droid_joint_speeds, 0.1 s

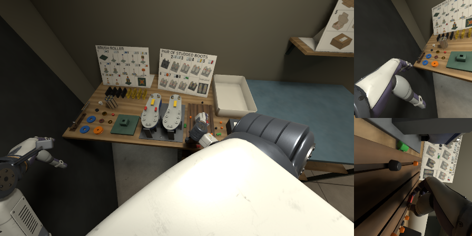R joints -27 13 7 118 -41 -67 10, 319 -474 21, -22 -74 -64, 96 -29 0, 10, tips 15 29 124, 15 65 125, 6 43 69, -10 40 61, -21 40 55. L joints 19 18 -10 135 12 -102 28, 497 197 253, 18 -9 -98, -98 -8 -18, 96, tips 15 12 123, 21 -106 124, 4 -106 125, -13 -107 122, -28 -104 102. Torso joints 819. Base. Head -40 54. Camera 106 -46 672, 45 -37 -81, -64 -77 0

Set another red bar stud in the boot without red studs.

[0.00, 0.00, 0.00, 0.00, 0.00, 0.00, 0.00, 1.00, 0.000, 0.000, 0.000, 0.000, 0.000, 0.000, 0.000, 0.000, -0.010, 0.000, 0.000, -0.011, -0.005, -0.002, -0.016, 0.00, 0.00, 0.00, 0.00, 0.00, 0.00, 0.00, 0.00, 0.000, 0.000, 0.000, 0.000, 0.000, 0.000, 0.000, 0.000, 0.000, 0.000, 0.000, 0.000, 0.000, 0.000, 0.000, 0.000, 0.000, 0.000, 0.00, 0.00, 0.00]
